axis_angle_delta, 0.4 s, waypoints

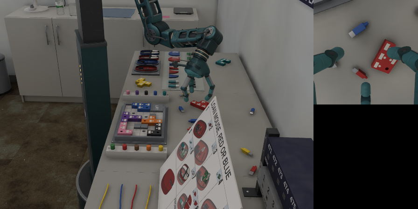R 243 -340 74, -2 1 -100, 92 39 -1, 80, tips 0 -48 152, 42 24 152, -42 24 152. Base. Camera -278 -1464 687, 27 84 -47, 95 -30 0

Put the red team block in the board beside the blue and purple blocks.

position: 4.1 1.7 -1.9; rotation: -0.03 -0.16 0.99 6.5; gripper: 8.1; thumb: 0.0 0.0 0.0; index: 0.0 0.0 0.0; middle: 0.0 0.0 0.0
base: 0.0 0.0 0.0
